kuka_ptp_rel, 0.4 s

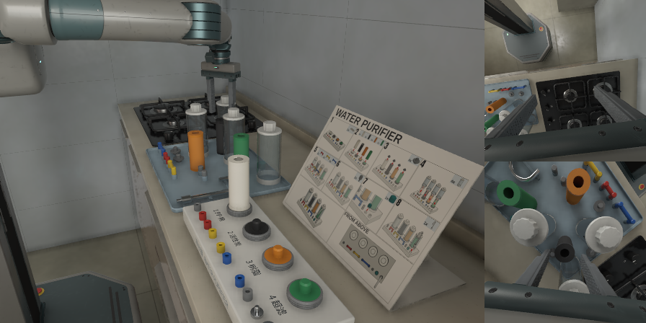R joints 86 8 -97 77 -92 81 -151, 654 31 162, 0 0 -100, -64 77 0, 68. L joints 124 77 -90 127 -63 111 -125, 381 416 451, 0 0 -100, 0 100 0, 128. Torso joints 789. Base. Camera 239 -1180 532, 34 85 -40, 93 -38 -1

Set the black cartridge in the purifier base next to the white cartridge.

R: PTP_REL {A1 -0.95, A2 -0.13, A3 -0.48, A4 -0.67, A5 -0.66, A6 -0.77, A7 -0.90}
